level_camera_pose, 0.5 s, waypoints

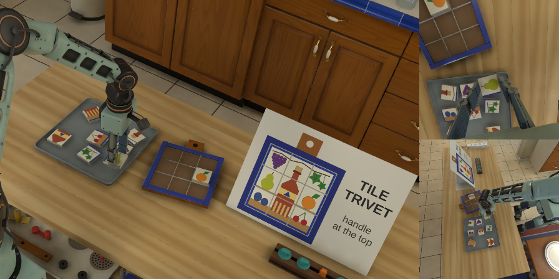R -96 1152 1081, 1 100 -1, -32 -1 -95, 51. Base. Camera 1223, 10 70 71, 99 -14 0
R476788520501600499468499405051 B500500500

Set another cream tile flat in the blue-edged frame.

R505788524501600499467499406047 B500499500
